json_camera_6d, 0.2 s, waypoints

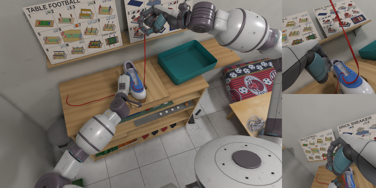R -2 -275 753, -80 46 38, -27 -85 45, 0, tips 25 50 133, 31 63 135, 9 56 79. L -79 -79 1091, 9 -16 98, 12 98 15, 0, tips 30 -54 100, 26 -60 154, 8 -54 93. Base. Camera 1826, 0 -54 -84
{"right": {"position": [-0.002, -0.275, 0.753], "rotation": [-0.534, -0.263, -0.804, -0.266, -0.850, 0.454], "gripper": 0.000, "thumb": [0.025, 0.050, 0.133], "index": [0.031, 0.063, 0.135], "middle": [0.009, 0.056, 0.079]}, "left": {"position": [-0.079, -0.079, 1.091], "rotation": [0.988, -0.108, -0.106, 0.123, 0.981, 0.147], "gripper": 0.000, "thumb": [0.030, -0.054, 0.100], "index": [0.026, -0.060, 0.154], "middle": [0.008, -0.054, 0.093]}, "base": [0.000, 0.000, 0.000]}

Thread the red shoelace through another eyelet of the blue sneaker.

{"right": {"position": [-0.002, -0.275, 0.754], "rotation": [-0.530, -0.264, -0.806, -0.264, -0.852, 0.453], "gripper": 0.000, "thumb": [0.026, 0.058, 0.128], "index": [0.030, 0.055, 0.129], "middle": [0.009, 0.055, 0.079]}, "left": {"position": [-0.079, -0.079, 1.092], "rotation": [0.989, -0.107, -0.106, 0.122, 0.982, 0.145], "gripper": 0.000, "thumb": [0.031, -0.055, 0.100], "index": [0.026, -0.059, 0.154], "middle": [0.008, -0.054, 0.094]}, "base": [0.000, 0.000, 0.000]}
